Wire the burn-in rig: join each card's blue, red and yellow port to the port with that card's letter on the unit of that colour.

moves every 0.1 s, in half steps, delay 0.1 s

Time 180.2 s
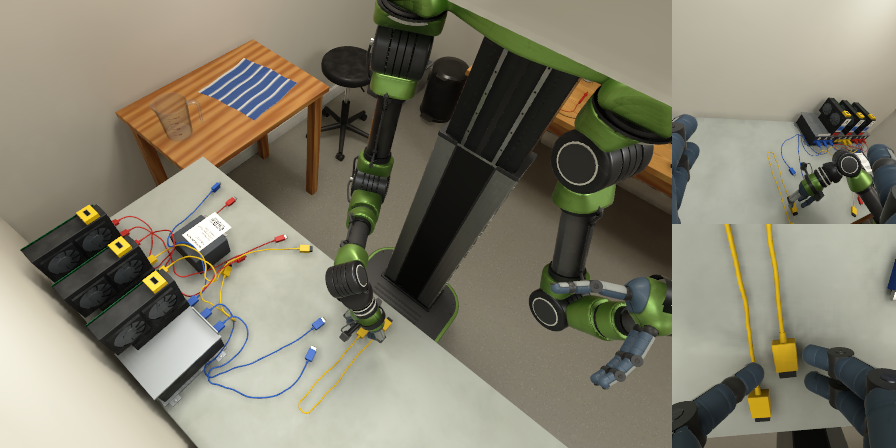C557 R535759338506600506426500567030t500476645i512523647m488523646e539717429 L604646299409529472463466586126t500575645i512426647m488426647e644710339

hold
R500518503
hold
Rt500504500i500496500m500496500
Rt500505500
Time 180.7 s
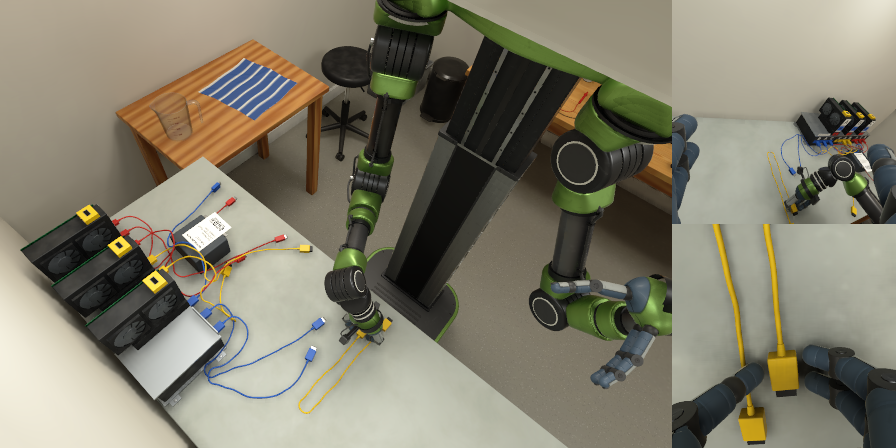C557 R535763338505600506425500566030t500476645i512523646m488523646e539717430 L604646299409529472463466586126t500575645i512426647m488426647e644710339

Rt500505500m500496500
Rt500505500i500496500m500496500
Rt500505500i500496500m500496500
Rm500495500
Rt500499500i500496501m500501500
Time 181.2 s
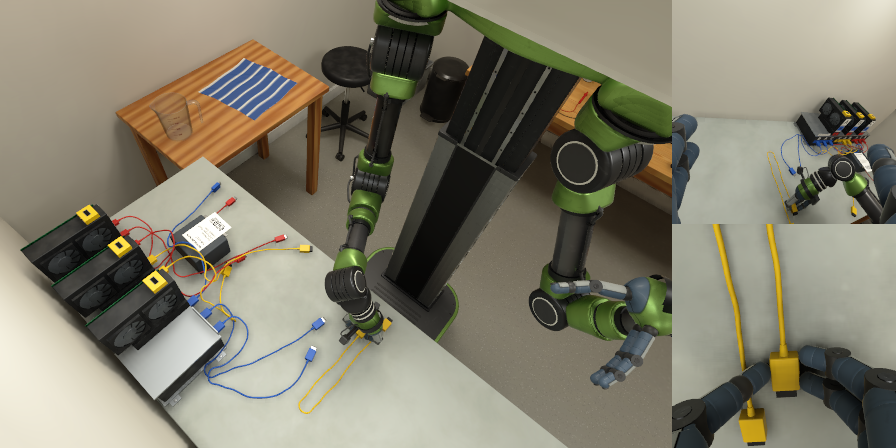C557 R535763338505600506425500566020t500482646i512520646m488518647e539717430 L604646299409529472463466586126t500575645i512426647m488426647e643710339

Rt500513494i500491497m500490496
Rt500525487i500482493m500480492
Rt500533481i500475489m500474488
Ri500474489m500472487
R501496504t500531482i500474488
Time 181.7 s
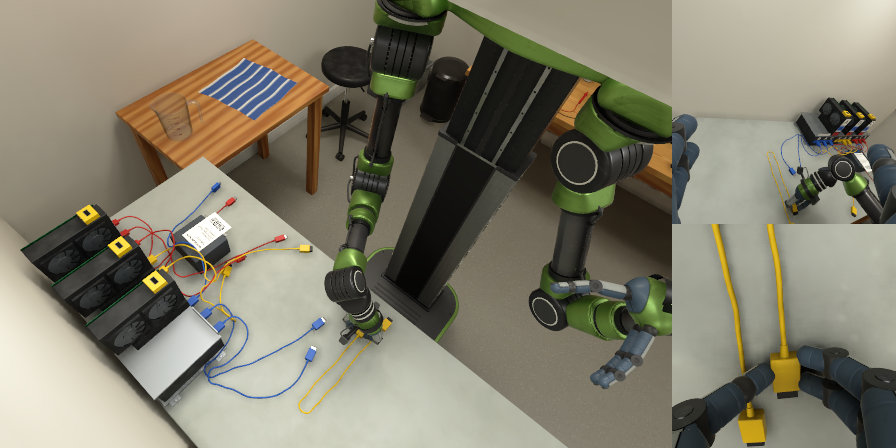C557 R535764338505600506425500566016t500485644i512518646m488517646e539717430 L604646299409529472463466586126t500575645i512426647m488426647e644710339

R501486504m500472486
R501474504
R500462503
R500458503
R500458503
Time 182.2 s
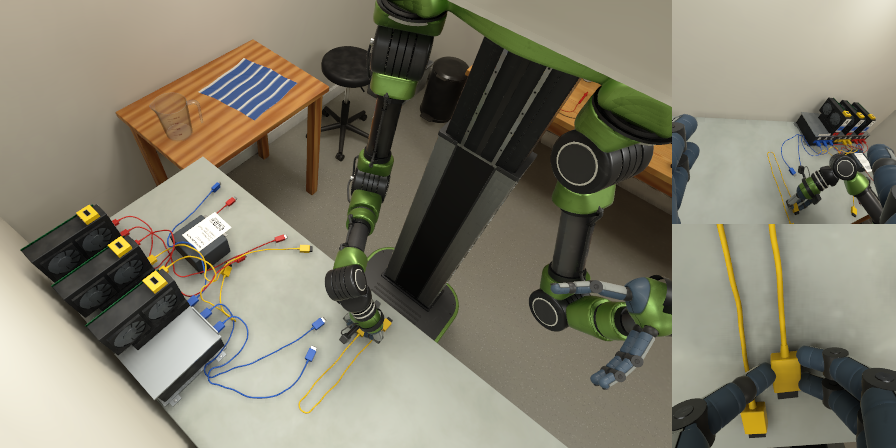C557 R535761338506600506425500566015t500485644i512518646m488517646e539717430 L604646299409529472463466586126t500575645i512426647m488426647e644710339

R500470503
hold
R499492501
hold
hold
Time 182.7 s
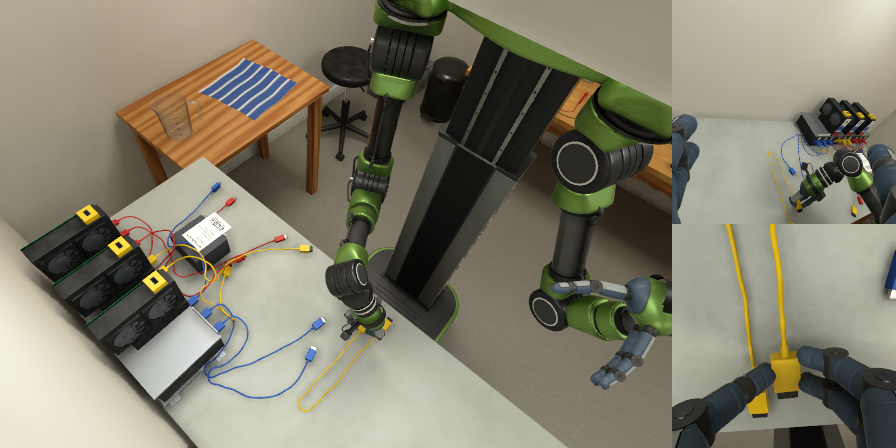C557 R535756338506600506425500566015t500485644i512518646m488517646e539717429 L604646299409529472463466586126t500575645i512426647m488426647e644710339

R500498503
R500498506499498501500
R497492511492490508500
R494484523483478520500
R489472542467462535500
R482462561458446551500
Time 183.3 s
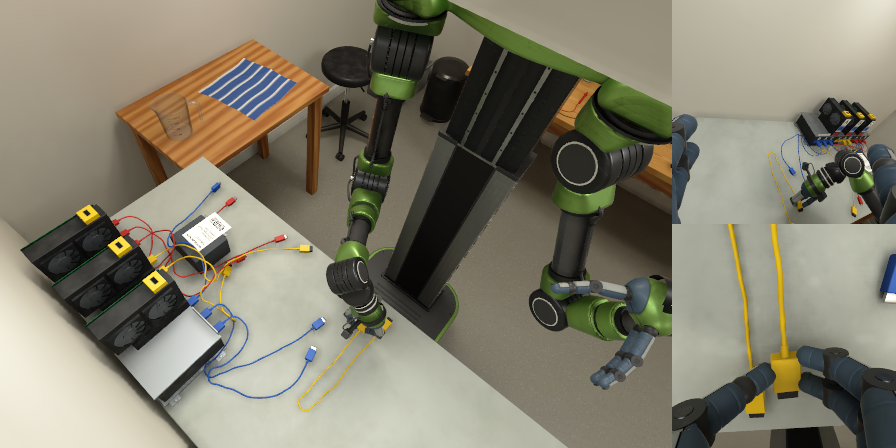C557 R534755339502600503423500563015t500485644i512518646m488517646e539718431 L604646299409529472463466586126t500575645i512426647m488426647e644710339

R473456575453434561500t500530483i500473487m500471486
R465452583453426569500
R455454588460424574500
R443456590467422578500
R431460595477422582500
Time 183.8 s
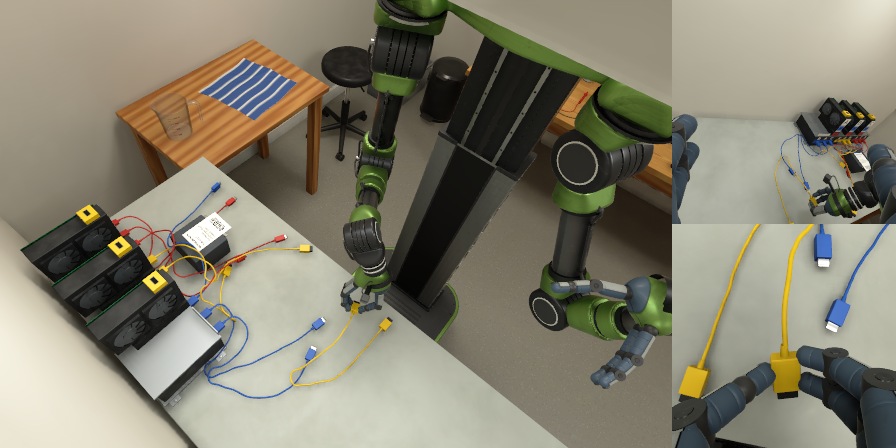C557 R527746353468588466406476526015t500485644i512518646m488517646e546718460 L604646299409529472463466586126t500575645i512426647m488426647e644710339

R419464598487422583500
R405468600499424586500
R394470603508426588500
R380474603520428588500
R370476602530430586500
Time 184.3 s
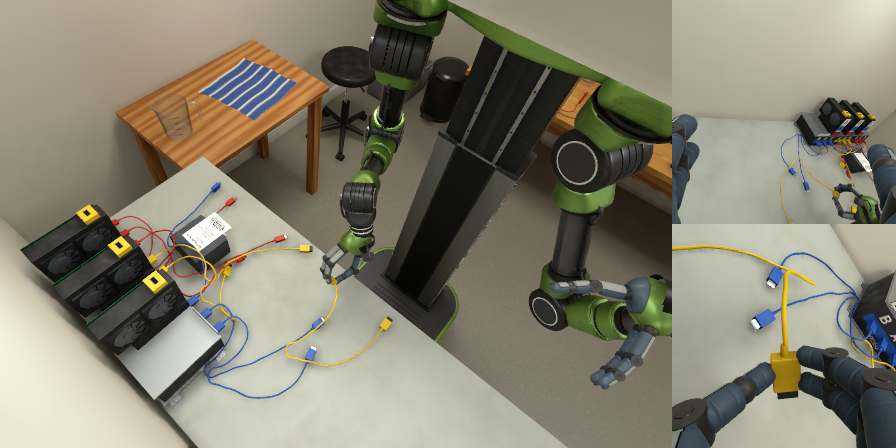C557 R512740368451565442425434490015t500485644i512518646m488517646e555714478 L604646299409529472463466586126t500575645i512426647m488426647e643710339

R357480595540434582500
R347482582548436579500
R336484565555438572500
R326484549562438568500
R319486531568436559500
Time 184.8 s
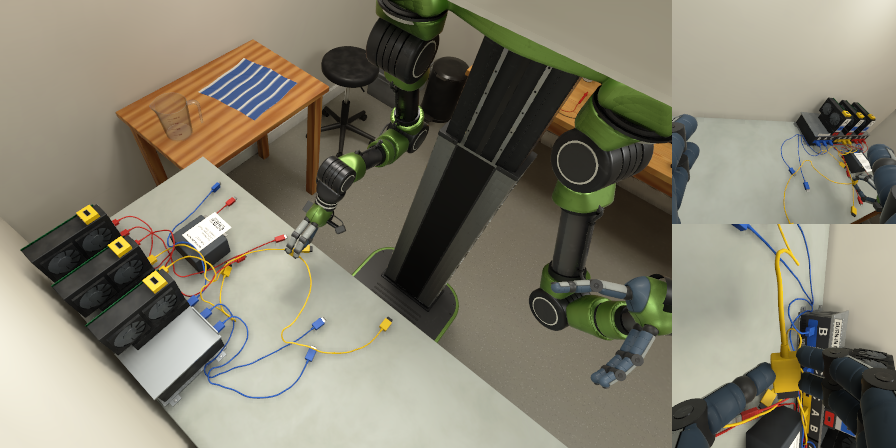C557 R483735385449552431487417446015t500485644i512518646m488517646e568713469 L604646299409529472463466586126t500575645i512426647m488426647e644710339

R316486514572432552500
R315486499576430542500
R315486484579430534500
R315486473581432524500t500529484
R316490460582434514500
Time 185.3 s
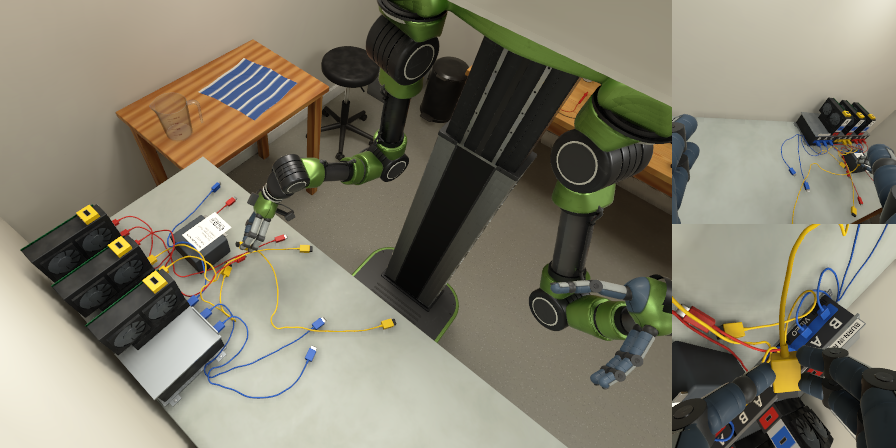C557 R453734387460567437536449422015t500485644i512518646m488517646e549719451 L604646299409529472463466586126t500575645i512426647m488426647e644710339

R320498448581436501500
R330510438579440489500
R354530433574446475500
R380552436565456466500
R417566450550468467500
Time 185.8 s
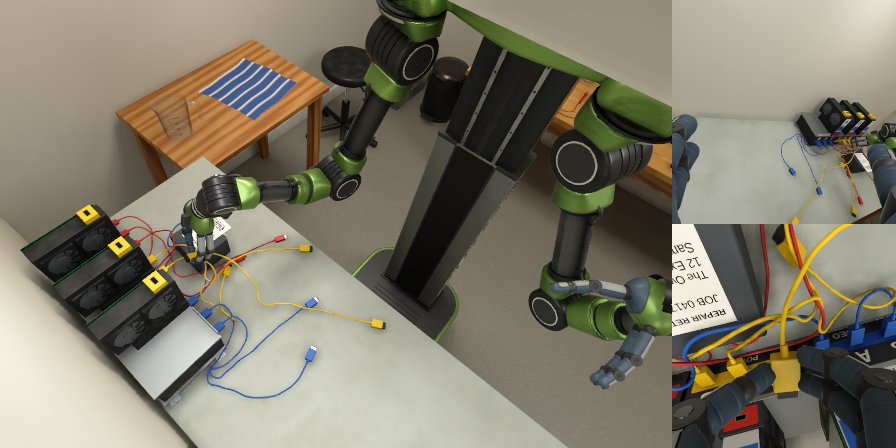C557 R421736378481592466569488428015t500485644i512518646m488517646e512712428 L604646299409529472463466586126t500575645i512426647m488426647e644710339

R448570465531482477500
R473568479517490489500
R489562489507496496500
R496550496
R497536497
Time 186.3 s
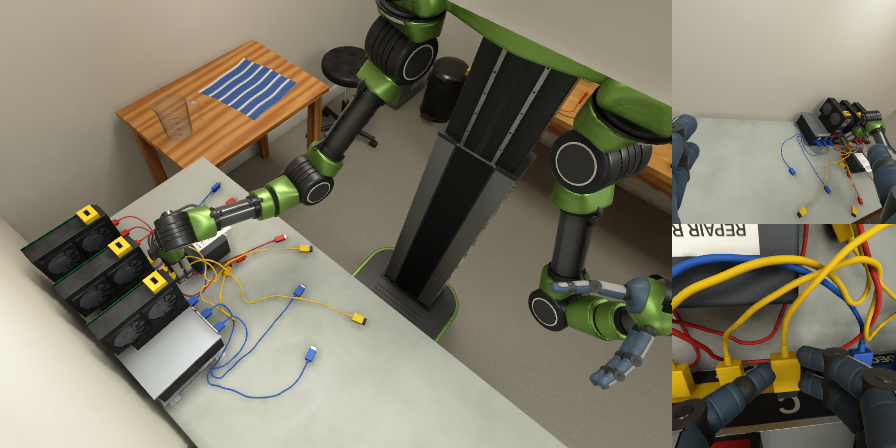C557 R410749372499599487577493437015t500485644i512518645m488517646e496700416 L604646299409529472463466586126t500575645i512426647m488426647e644710339

R499524499
hold
hold
hold
hold
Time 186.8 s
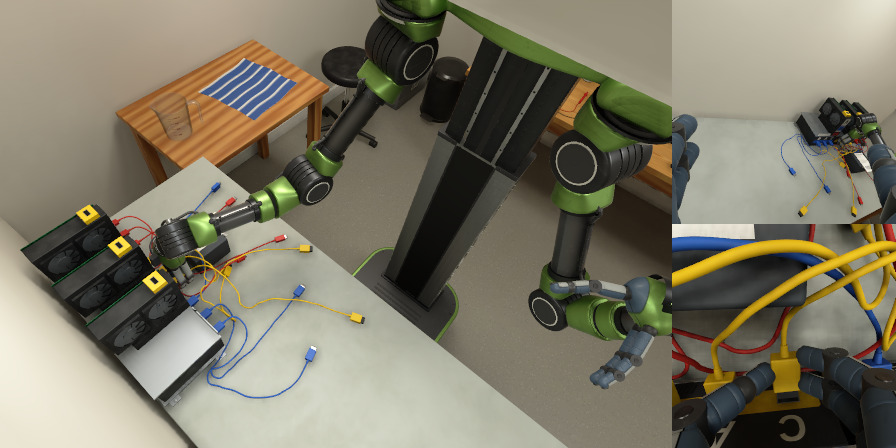C557 R409754371499599487577493437015t500485644i512518645m488517646e496699415 L604646299409529472463466586126t500575645i512426647m488426647e644710339

hold
R501496501499500499500
hold
R497496497497500500500
R493498493
R493502493
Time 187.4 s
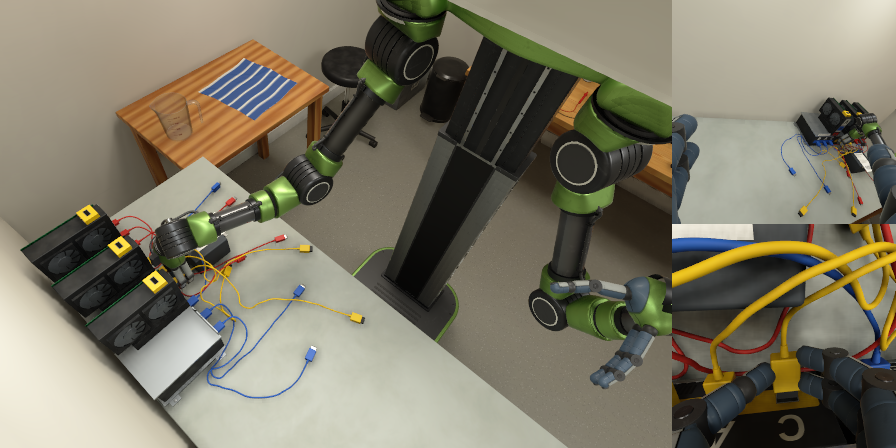C557 R409754371499599487577492437015t500485644i512518645m488517646e496699415 L604646299409529472463466586126t500575645i512426647m488426647e644710339

R493506493t500529485m500471485
R492506492
R489502489
R480498480499500501500
R476498473496500501500
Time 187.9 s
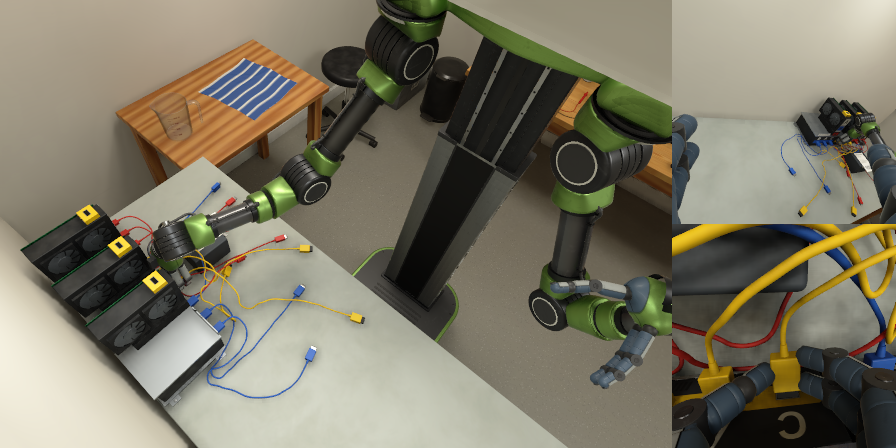C557 R408755369499599486577492437015t500485644i512517645m488517646e493697414 L604646299409529472463466586126t500575645i512426647m488426647e644710339

R477498475
R482496482
R494496494499500501500t500531481i500475489m500473487
R503496506
R506498508
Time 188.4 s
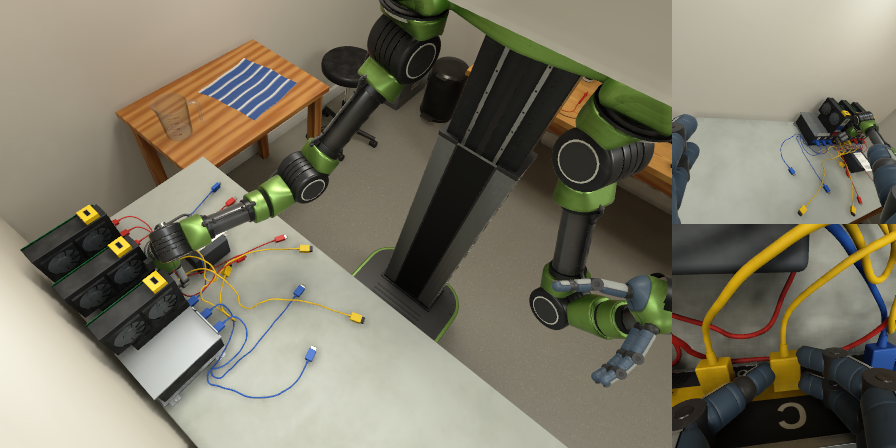C557 R407755368500599486577491437015t500485644i512518645m488517646e492695413 L605646300408529472463466586126t500575645i512426647m488426647e643710339

R506498506500500500500
hold
hold
hold
hold
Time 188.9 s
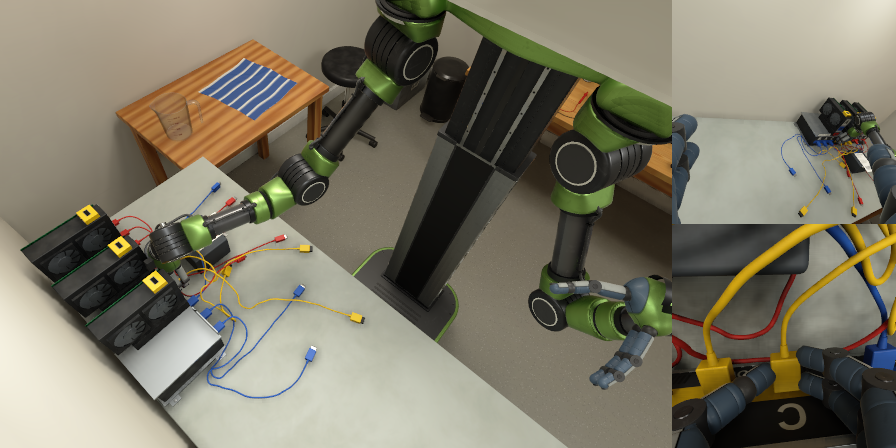C557 R407755368499599486577492437015t500485644i512518645m488517646e493697413 L604646299409530472463466586126t500575645i512426647m488426647e644710339

Rt500524487i500480492m500479491
Rt500509497i500493498m500492498
Rt500499500i500501500m500501500
Rt500498500i500502500m500502500
Rt500498500i500503500m500503500
Rt500498500
Ri500502500m500502500
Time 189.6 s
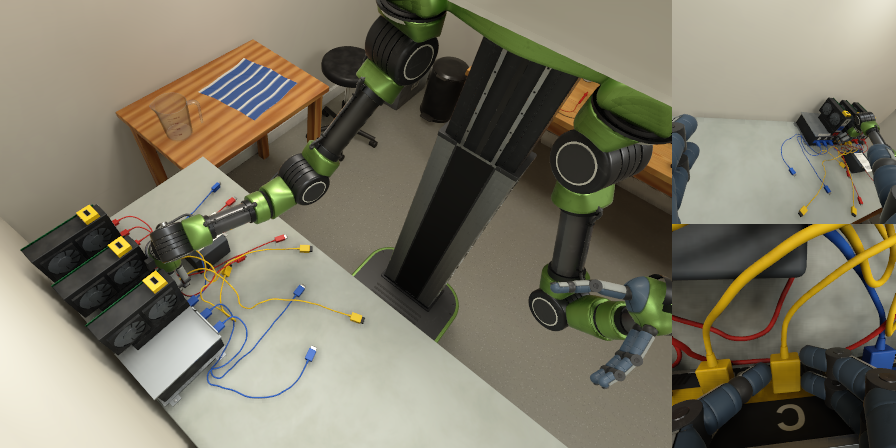C557 R407755369499599486577492437023t500481644i512521646m488521647e493697414 L604646299409529472463466586126t500575645i512426647m488426647e644710339

R500498503i500500499
R500496503t500497500i500501500m500502500
R503490506t500497501
R507478510t500498501i500499501m500499500
R520460523496504501500t500503500i500498500m500495499
R530444533490508504500t500500501i500499501m500498500
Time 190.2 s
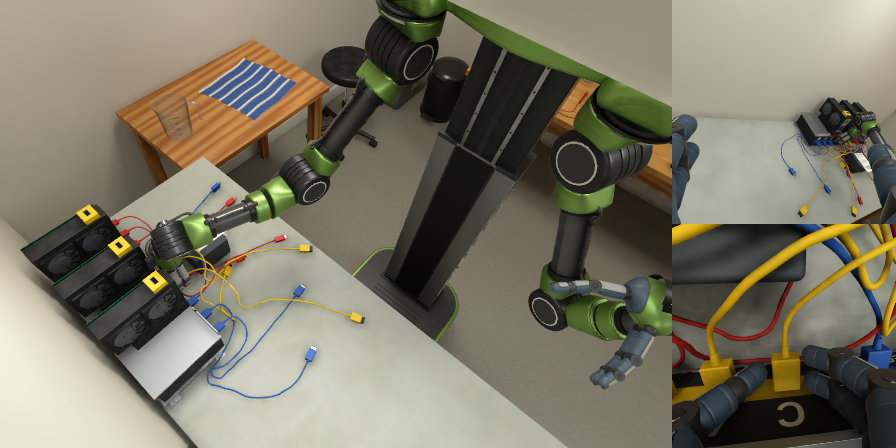C557 R408753369499599486577492437026t500478645i512522646m488522647e494697414 L604646299409529472463466586126t500575645i512426647m488426647e644710339

R540432540475522511500t500506498i500496499m500495498
R545426540458538517500t500498500i500500501m500501500
R551428534441554520500
R557432528426566520500t500497501
R568442523421574514500
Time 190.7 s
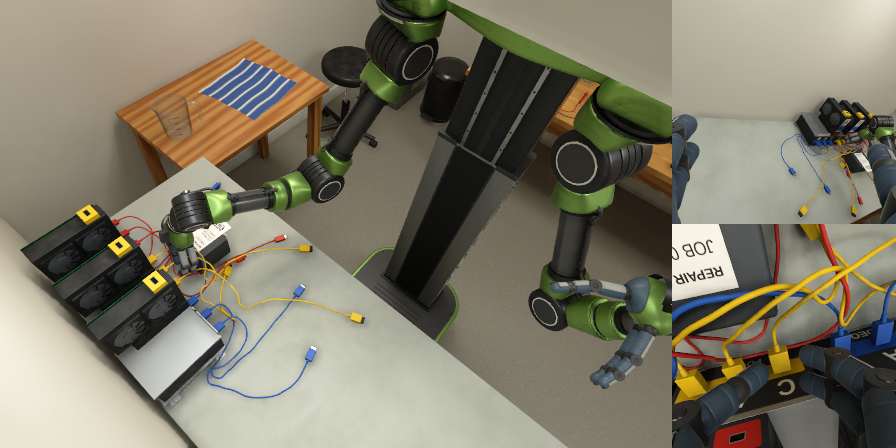C557 R415741375486593466565483426024t500479645i512520647m488520646e504707423 L604646299409529472463466586126t500575645i512426647m488426647e644710339

R579452520417578507500
R592462516417582496500
R602472514417582487500
R609480513421584477500
R615488513424584469500
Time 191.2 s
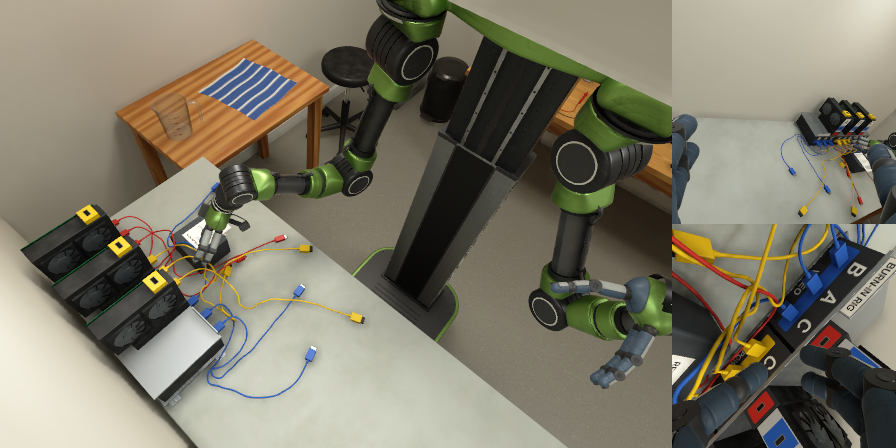C557 R430732377458566437524441423025t500479645i512521647m488520646e525717437 L604646299409529472463466586126t500575645i512426647m488426647e644710339

R619494511428584459500
R622500509432582452500
R624506506436582445500
R626510504442582439500
R626516501452582432500
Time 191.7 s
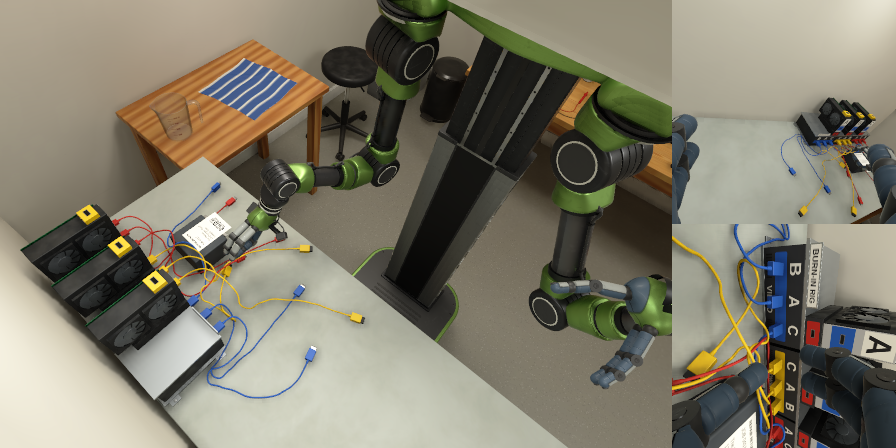C557 R452731378439551440469414459025t500479645i512521647m488520646e545719449 L604646299409529472463466586126t500575645i512426647m488426647e644710339

R627522500459582425500
R626528496469582421500
R624532494476580417500
R623534493487578414500
R620536493496578411500
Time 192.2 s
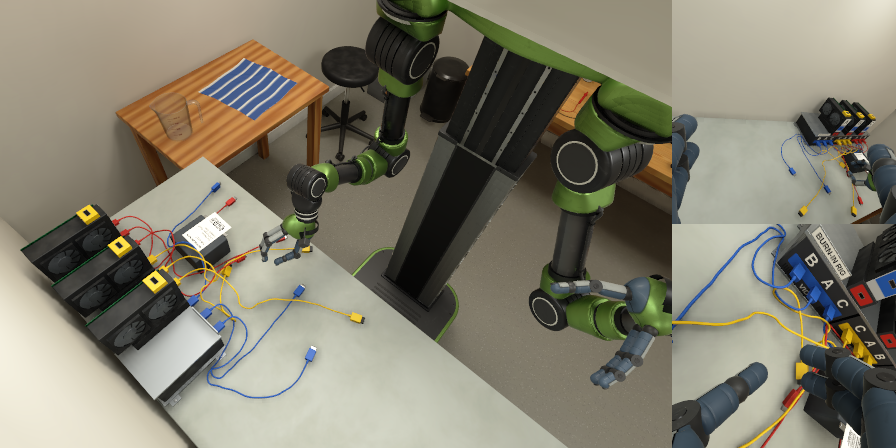C557 R476736378440569460422438509025t500479645i512521647m488520646e554718457 L604646299409529472463466586126t500575645i512426647m488426647e643710339

R616538492507576411500
R612540490517574409500
R606538487527568411500
R598538490534562415500
R579530492534550429500
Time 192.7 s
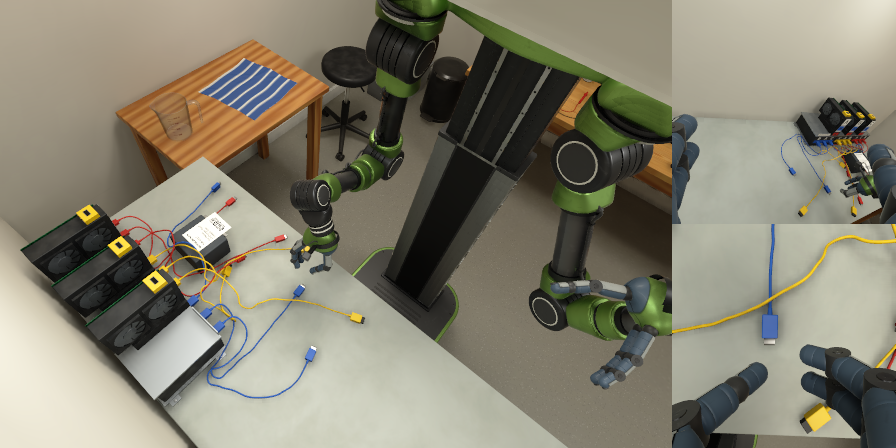C557 R498744376475596488414484548025t500479645i512521647m488520646e549719454 L604646299409529472463466586126t500575645i512426647m488426647e643710339

R559522494528536446500
R535512499518522467500
R518504501
hold
hold
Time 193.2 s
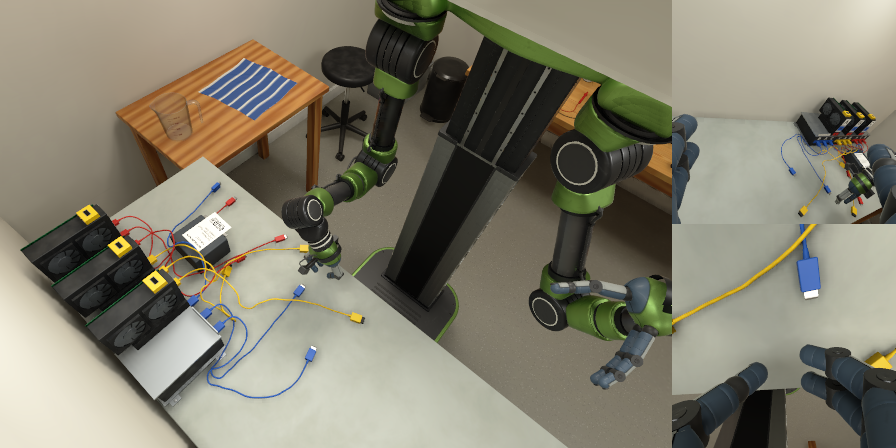C557 R508748376503600505423499564025t500479645i512521647m488520646e544719448 L604646299409529472463466586126t500575645i512426647m488426647e644710339

hold
hold
B500498500
B500491500
R500500503 B500480500
B500469500
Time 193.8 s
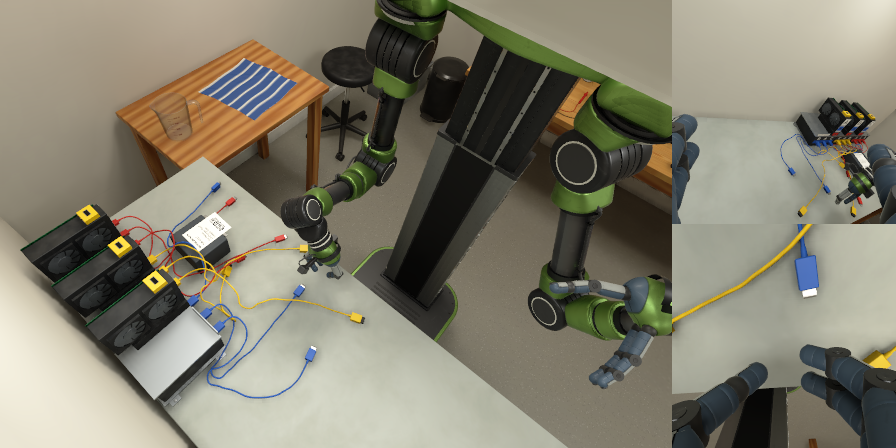C557 R506748377503600505423499564025t500479645i512521647m488520646e541719450 L603647300408529472463465586126t500575645i512426647m488426647e641710341

B500459500
B500450499
B500442499
B500437499
B500432500
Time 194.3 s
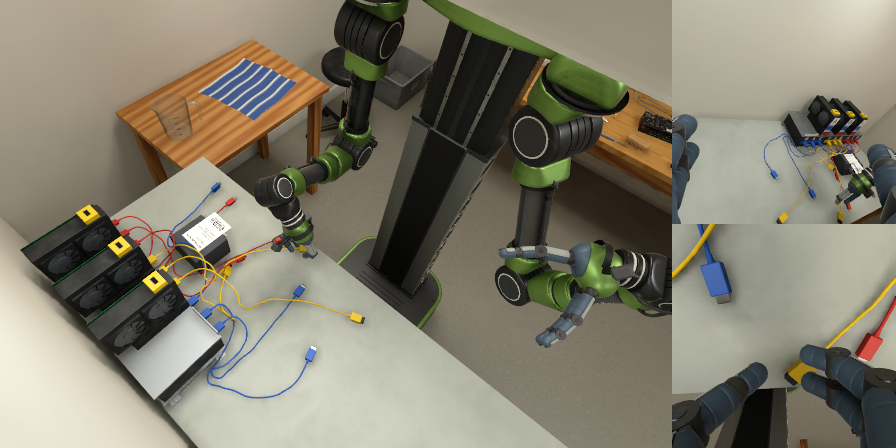C557 R488748393504600505423500564025t500479645i512521647m488520646e527719463 L584646316409529472463466586126t500575645i512426647m488426647e626710354

B500429500
B499428500
B499429499
B500430499
B500434499
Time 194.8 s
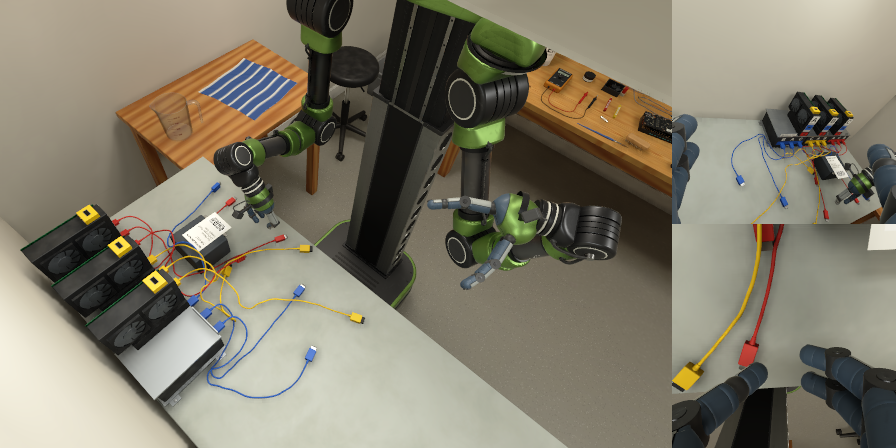C557 R461748417504600505423500564025t500479645i512521647m488520646e500719487 L557646341409529472463466586126t500575645i512426647m488426647e599710378

B500439500
B500446500
B500454500
B500463500
B500473500
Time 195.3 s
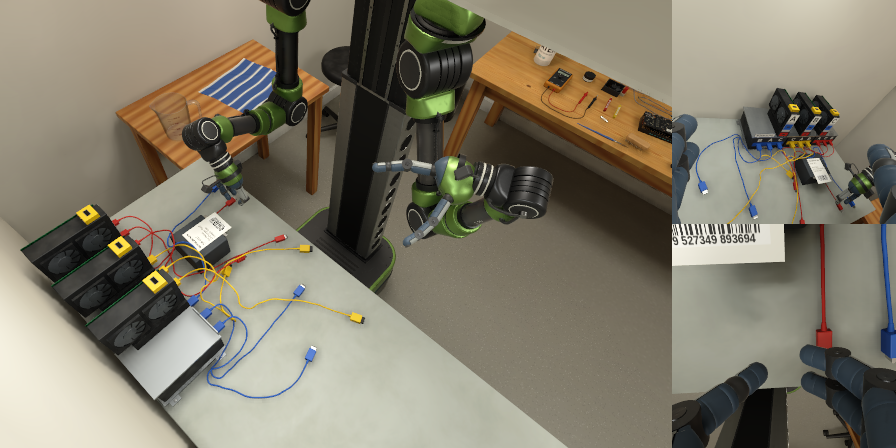C557 R440748437504600505423500564025t500479645i512521647m488520646e478719507 L534646360409530472463466586126t500575645i512426647m488426647e577710397

B500484500
hold
hold
hold
hold
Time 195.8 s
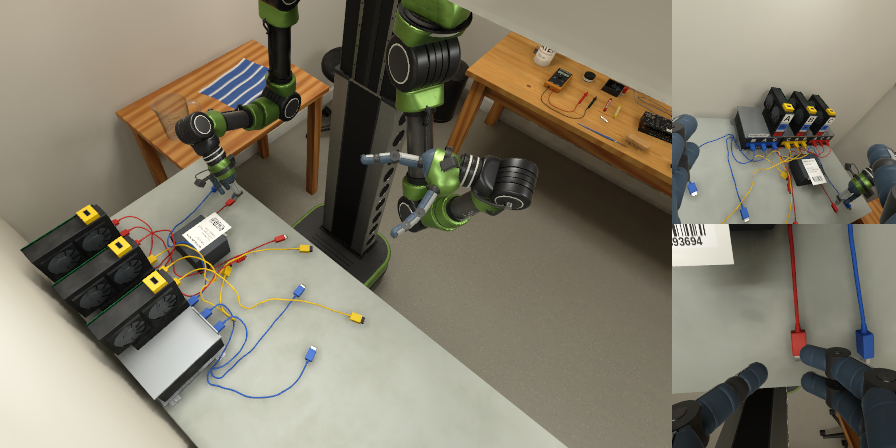C557 R436748440504600505423500564025t500479645i512521647m488520646e472719512 L531646363409529472463466586126t500575645i512426647m488426647e571710402

hold
hold
hold
R500500503 L500494503
Re503486503 L503486500e500486500
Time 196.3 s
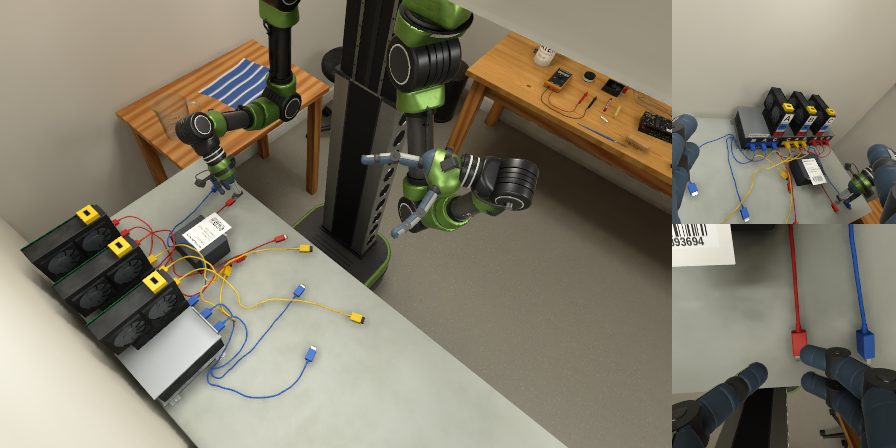C557 R436748440504600505423500564025t500479645i512521647m488520646e472719512 L531646363408529472463466586126t500575645i512426647m488426647e571710402

R501500501e506476506 L501474501e500476500
Re506462508 L501464504e499464501
R500502503e507456510 L500456506e497458503
Re508450511 L500450506e499452501
Re508446511 L499446504e499446501
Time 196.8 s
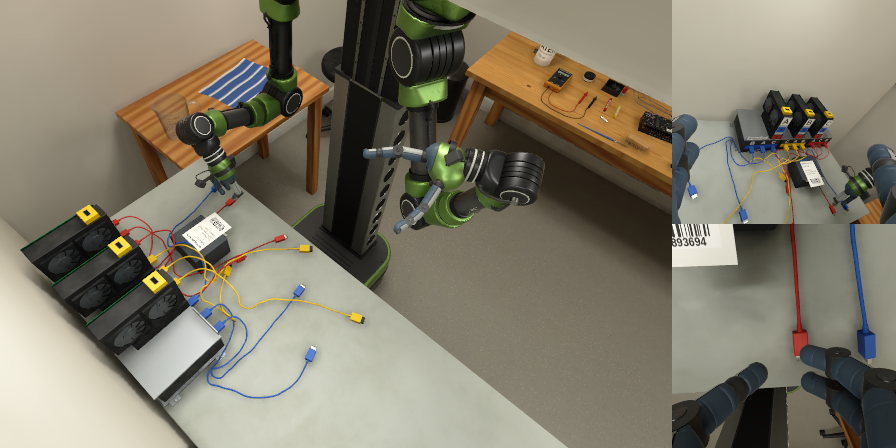C557 R436748440504600505423500564025t500479645i512521647m488520646e473715513 L531641363408529472463466586126t500575645i512426647m488426647e571706402

Re507444510 L500444503e499444501
Re506444508 L500446503e499446501
Re506448506 L500448503e499448501
R500498503e504454504 L500454503e499454501
Re503462503 L500460503e500462500
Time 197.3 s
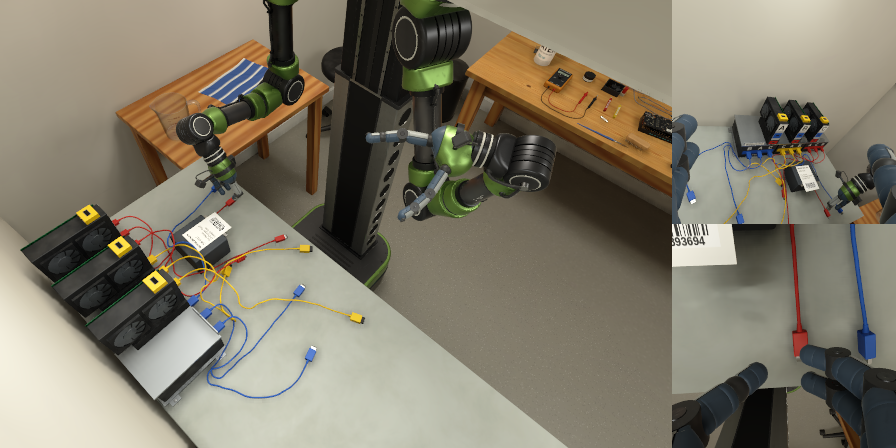C557 R436748440504600505423500564025t500479645i512521647m488520646e474705515 L531631363408529472463466586126t500575645i512426647m488426647e571696402

L501470504e500472500
L501480504
hold
hold
hold
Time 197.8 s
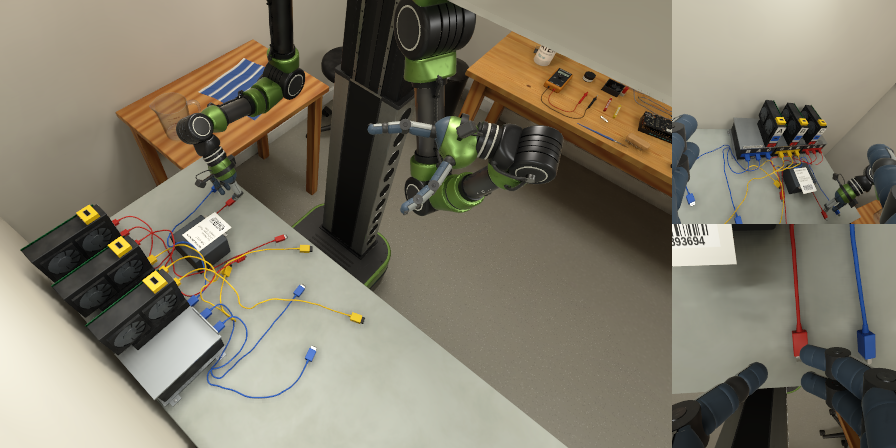C557 R436748440504600505423500564025t500479645i512521647m488520646e474699515 L531627363408529472463466586126t500575645i512426647m488426647e571691402

hold
R497508506
R494518511
R489532520
R486542523
R486542523
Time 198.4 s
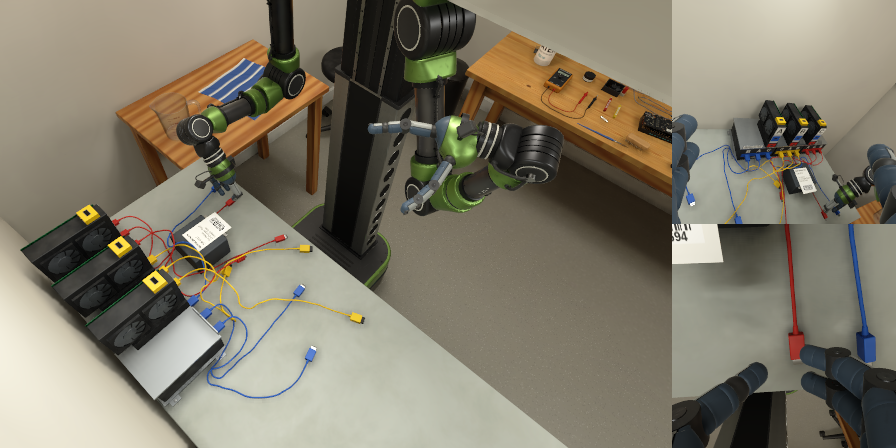C557 R435751441504600505423500564025t500479645i512521647m488520646e475699516 L531626363408529472463466586126t500575645i512426647m488426647e571691402

R487536518
R492522514
hold
hold
R500500503499500499500
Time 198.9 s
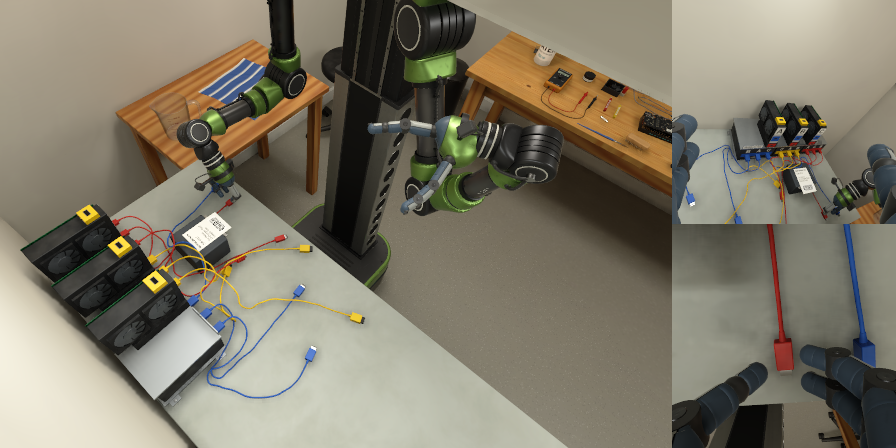C557 R433757444504600505423500564025t500479645i512521647m488520646e476699516 L531626363408529472463466586126t500575645i512426647m488426647e571690402

hold
hold
hold
R500518503
R500534503499500501500
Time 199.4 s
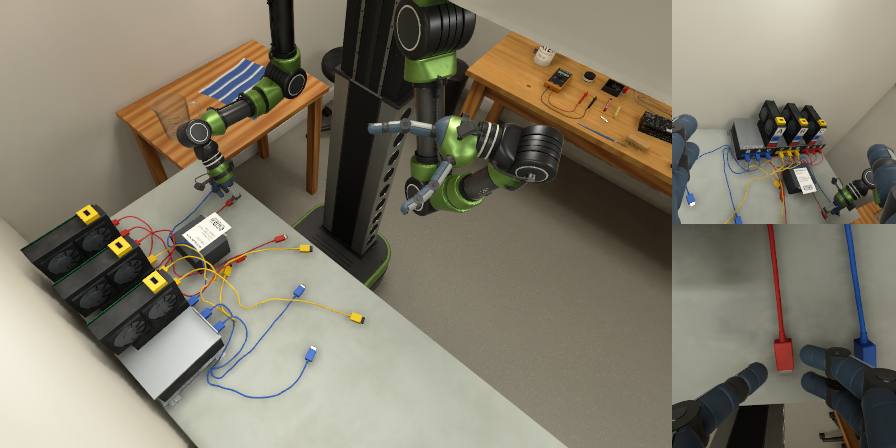C557 R433757444504600505423500564025t500479645i512521647m488520646e476699516 L531626363408529472463466586126t500575645i512426647m488426647e571690402

R500544503
R500542503
R500530503
R500516503
hold
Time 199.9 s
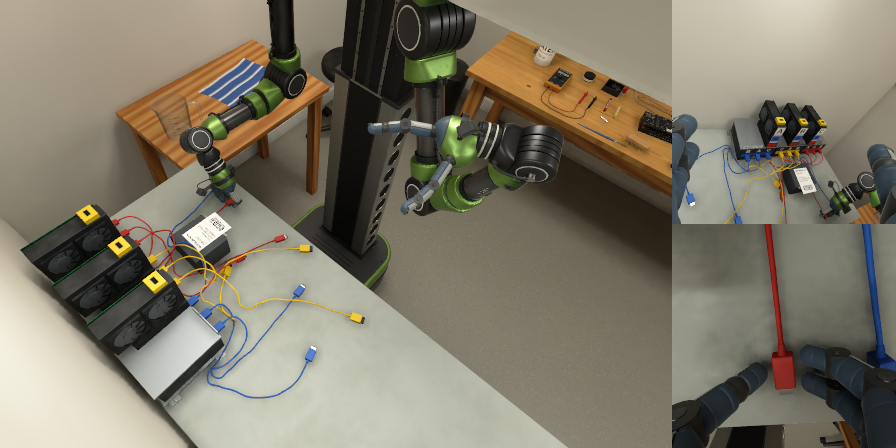C557 R433763444504600504423500564025t500479645i512520647m488520646e476699516 L531626363408529472463466586126t500575645i512426647m488426647e571690402

R501506504500500500500t500503500i500496500m500497500
Rt500504500i500495500m500496500
Rt500504500
R503504503t500504500m500496500
Rt500504500i500496500m500496500
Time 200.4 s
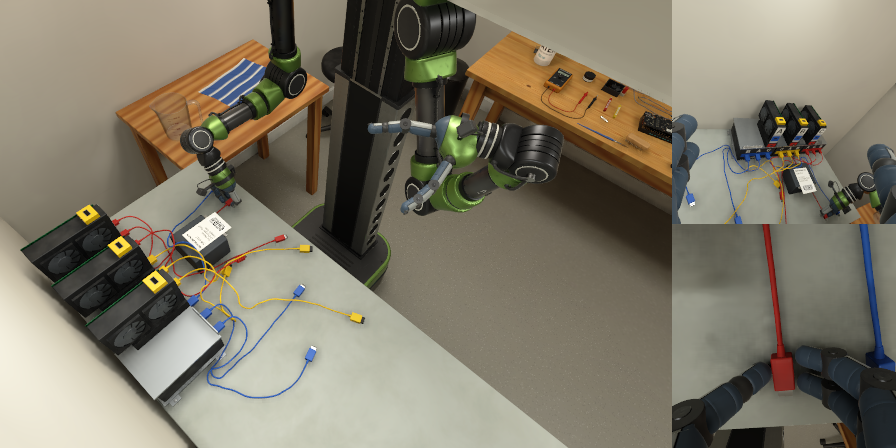C557 R433764444503600504424500565018t500482645i512517646m488517646e476699516 L531626363408529472463466586126t500575645i512426647m488426647e571690402

Rt500504500m500496500
Rt500499500i500496500m500501500
Rt500506498i500496499m500495499
Rt500520490i500486494m500485493
Rt500531482i500477489m500475488
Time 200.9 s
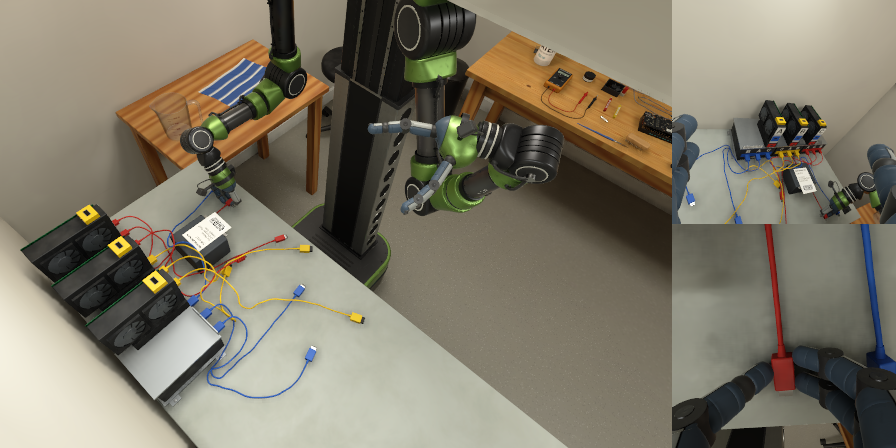C557 R433764444503600504424500565013t500484645i512515646m488515646e476699516 L531626363408529472463466586126t500575645i512426647m488426647e571691402

R501502501t500532480i500474487m500474486
R501494501t500530482
R501486501m500473486
R501474501
R500462503
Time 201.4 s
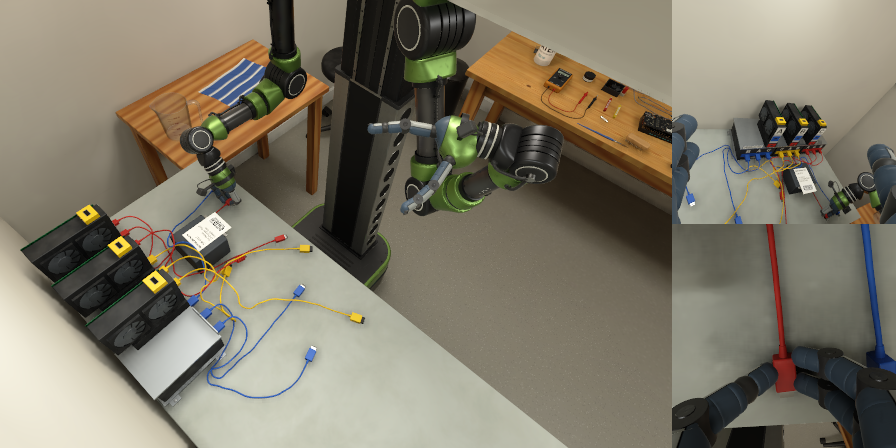C557 R433763444503600504424500564010t500487643i512514645m488514646e476699516 L531626363408529472463466586126t500575645i512426647m488426647e571691402

R500458503
R500460503
R500470503
hold
hold
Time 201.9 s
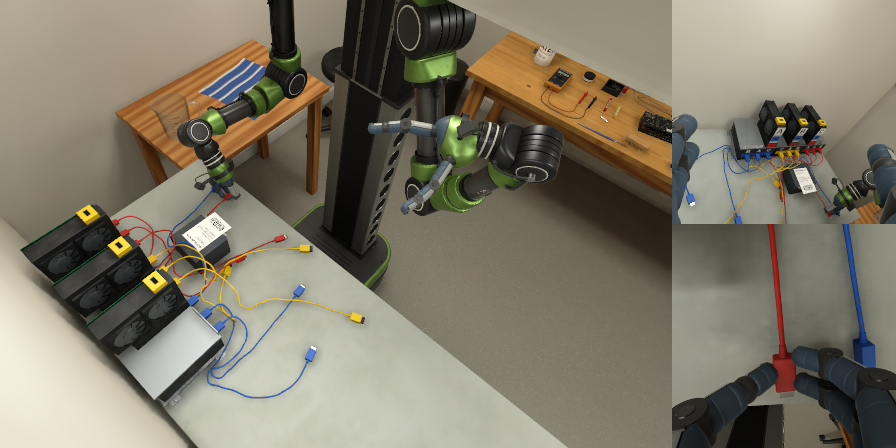C557 R433756444504600504424500564010t500487643i512514645m488514646e476699516 L531626363408529472463466586126t500575645i512426647m488426647e571690402

hold
hold
R500490503496492507500
R499480501492480517500
R496460501484462535500
R493444499477444551500
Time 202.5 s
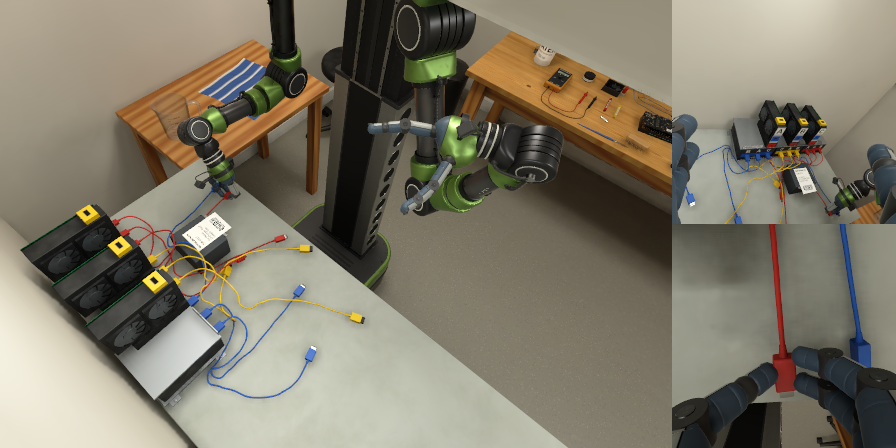C557 R433755444501600503422499562010t500487643i512514645m488514646e477699517 L531626363408529472463466586126t500575645i512426647m488426647e571690402

R492430497473428561500
R489420492473418566500
R483418483476412569500t500529484
R479420473480408568500
R475426460486406568500
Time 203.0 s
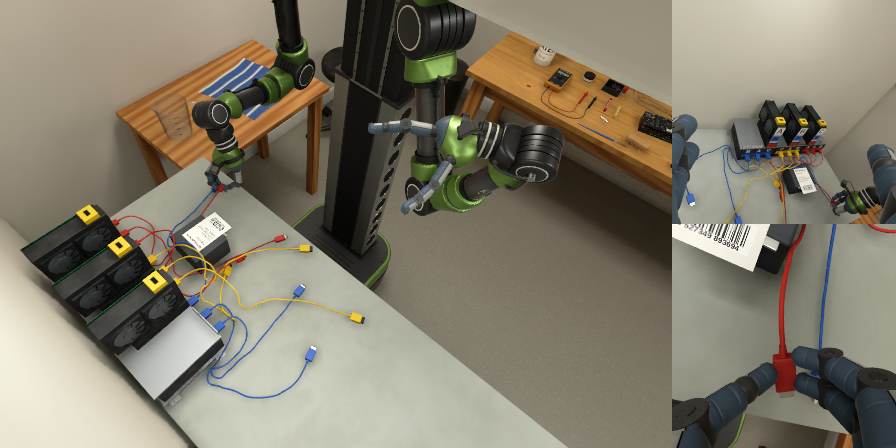C557 R430741441465591477407469520010t500487643i512514645m488514646e483697528 L531626363408529472463466586126t500575645i512426647m488426647e571690402

R470432448490404566500
R470438436496402566500
R469446426501402564500
R472454418508402562500
R475462412513402561500
